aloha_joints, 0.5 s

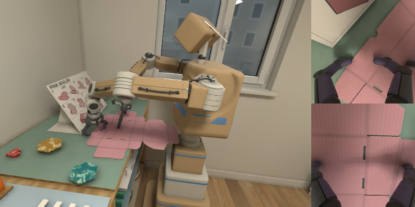R joints 102 0 -122 82 -58 4 -100, 449 -92 8, 18 0 -98, 6 -100 1, 126, tips 0 -102 126, 0 102 128. L joints 95 4 -121 53 -44 24 -163, 545 86 19, 14 -32 -94, -69 -71 14, 47, tips 0 31 130, 0 -33 132. Torso joints 480. Base. Camera 181 823 530, 5 -93 -37, -99 -9 8
[1.655, 0.078, -2.116, 0.923, -0.771, 0.427, -2.838, 0.38, 0.000, 0.031, 0.130, 0.000, -0.033, 0.132, 1.772, -0.002, -2.123, 1.436, -1.020, 0.064, -1.749, 1.00, 0.000, -0.102, 0.126, 0.000, 0.102, 0.128, 0.480, 0.000, 0.000, 0.000]

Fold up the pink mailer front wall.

[1.673, 0.131, -2.084, 1.054, -0.764, 0.315, -2.803, 0.26, 0.000, 0.031, 0.130, 0.000, -0.020, 0.126, 1.747, -0.051, -2.148, 1.383, -1.043, 0.067, -1.735, 1.00, 0.000, -0.094, 0.132, 0.000, 0.096, 0.133, 0.480, 0.000, 0.000, 0.000]
